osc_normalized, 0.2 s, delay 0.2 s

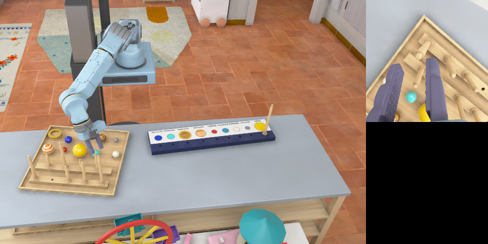R -108 -696 217, 27 -34 -90, -78 -63 1, 28. Camera 27 -1695 1199, 15 75 -65, 99 -15 5

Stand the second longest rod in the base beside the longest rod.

[0.027, -0.026, -0.135, 0.000, 0.000, 0.000, 0.23]
